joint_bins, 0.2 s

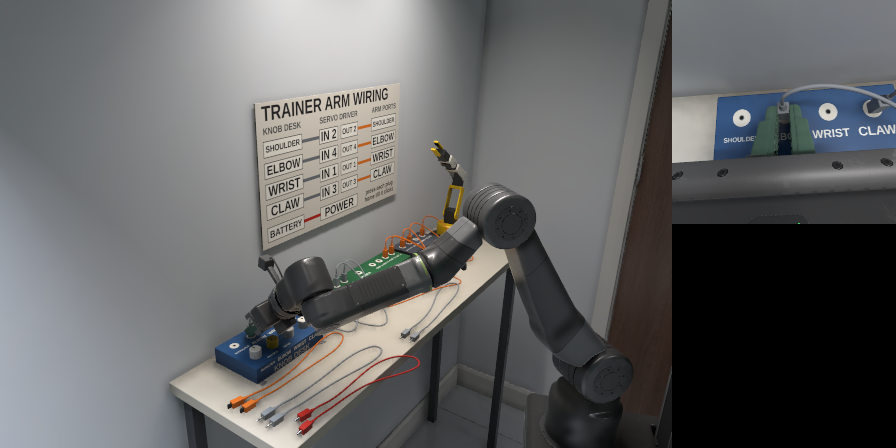R joints -31 42 66 -45 49 73, 740 217 877, 67 -22 -71, -31 -95 1, 11. Torso joints 220. Base. Camera 247 1079 1463, 32 -89 -34, -94 -33 -1

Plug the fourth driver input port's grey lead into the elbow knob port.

128 128 128 128 128 128 60 128 128 128 128
